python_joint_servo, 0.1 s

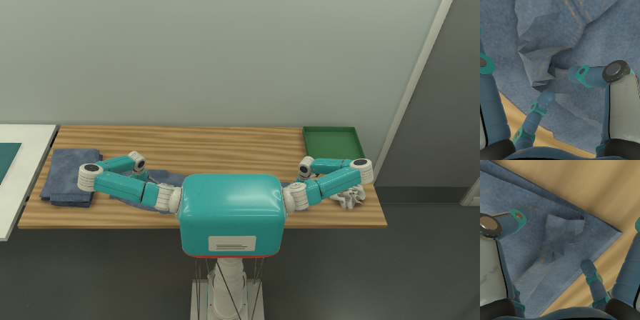R joints 65 90 -88 129 -100 64 73, 319 -373 49, -1 0 -100, -96 29 1, 76, tips 0 -45 123, 96 0 108, 0 44 123, -91 0 113. L joints 48 100 -69 123 -100 57 35, 360 453 75, 17 1 -99, 98 -11 17, 23, tips 0 20 119, 93 0 111, 0 -16 117, -92 0 112. Torso joints 453. Base. Camera -1010 53 1643, 70 -5 -71, -3 -100 4
right.servo_j([1.141, 1.562, -1.534, 2.258, -1.751, 1.108, 1.273])
right.gripper.move(0.076)
right.move_thumb(0.000, -0.045, 0.123)
right.move_index(0.096, 0.000, 0.108)
right.move_middle(0.000, 0.044, 0.123)
right.move_ring(-0.091, 0.000, 0.113)
left.servo_j([0.846, 1.739, -1.198, 2.149, -1.744, 0.997, 0.609])
left.gripper.move(0.023)
left.move_thumb(0.000, 0.020, 0.119)
left.move_index(0.093, 0.000, 0.111)
left.move_middle(0.000, -0.016, 0.117)
left.move_ring(-0.092, 0.000, 0.112)
torso.move(0.453)
base.move(0.000, 0.000, 0.000)

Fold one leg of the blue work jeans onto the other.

right.servo_j([1.170, 1.515, -1.529, 2.179, -1.636, 1.176, 1.146])
right.gripper.move(0.075)
right.move_ring(-0.094, 0.000, 0.110)
left.servo_j([0.908, 1.638, -1.192, 2.037, -1.675, 1.150, 0.441])
left.gripper.move(0.050)
left.move_thumb(0.000, 0.032, 0.123)
left.move_index(0.095, 0.000, 0.109)
left.move_middle(0.000, -0.032, 0.123)
left.move_ring(-0.095, 0.000, 0.109)
